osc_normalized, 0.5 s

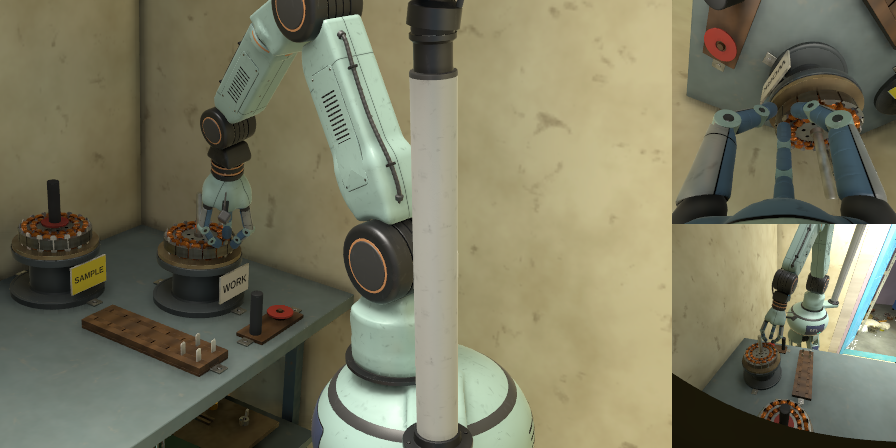R 298 -365 157, 4 -26 -97, 93 -35 13, 20, tips 0 -18 147, 15 9 146, -17 10 149. Base. Camera 6 1157 806, 5 -93 -37, -99 -8 7

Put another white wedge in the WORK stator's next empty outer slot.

[0.022, 0.443, -0.014, 0.148, 0.007, -0.349, 0.72, 0.000, 0.000, 0.000, 0.000, 0.000, 0.000, 0.013, -0.005, -0.019, 0.000, 0.000, 0.000]
